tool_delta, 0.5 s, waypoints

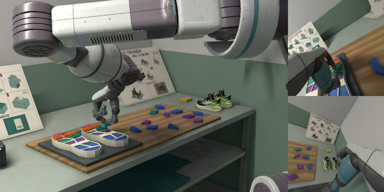R 388 206 1726, 0 100 0, -31 0 95, 119, tips 21 -14 152, 30 130 154, 6 130 155. L -145 464 1420, 0 100 -1, 82 -1 -58, 4, tips 24 -40 133, 27 -74 136, 9 -56 79. Base. Camera 539, 0 24 97, 100 0 0

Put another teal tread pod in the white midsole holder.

R500501499500500500500 L456462505500501518496t501494498i501505498m500500500 B500500500
